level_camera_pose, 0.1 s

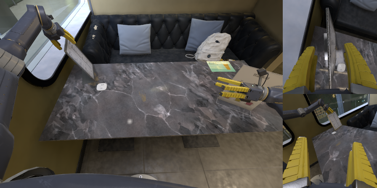R 361 436 411, -93 7 36, 36 43 83, 110. L -500 444 797, 2 88 48, 91 -21 35, 77. Camera 729, 0 77 63, 100 0 0
R590609353407507536536543583110 L375611449502588548591479535077

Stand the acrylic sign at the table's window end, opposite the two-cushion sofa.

L372600445502588548591479535095
